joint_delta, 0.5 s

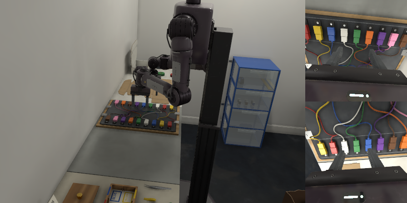R joints -33 -4 8 121 -24 -87 98, 275 -235 129, 0 0 -100, 99 10 0, 59. L joints -6 3 -40 100 -30 -94 -15, 300 -28 130, 1 -1 -100, 99 11 0, 69. Torso joints 935. Base. Camera -49 1447 852, 17 -89 -42, -98 -21 6

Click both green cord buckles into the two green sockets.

R501484506526498471489522 L494497492527556473450511 B500500500
